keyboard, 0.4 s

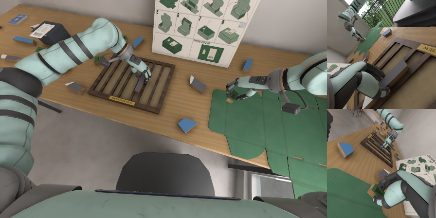R 262 362 215, 0 100 0, -79 0 62, 17, tips 12 25 104, 20 55 105, 6 55 105. L -103 409 340, -2 100 1, -96 -2 28, 18, tips 12 -25 104, 20 -55 105, 5 -55 105. Base. Camera 1239, -1 91 41, 100 1 0

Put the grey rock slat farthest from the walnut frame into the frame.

R> x15 L> a1 l1 z6 thumb 0 11 2 index 1 -8 1 middle 0 -6 1
